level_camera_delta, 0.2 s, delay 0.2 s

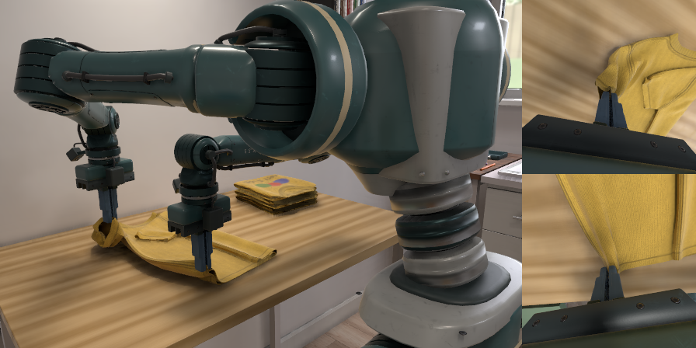R -115 335 700, 0 100 -1, 67 1 74, 3. L -338 292 852, -1 100 0, 60 1 80, 2. Base. Camera 1186, -1 23 97, 100 2 0

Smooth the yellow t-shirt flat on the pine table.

R512493513500500500502 L527483529500509499502
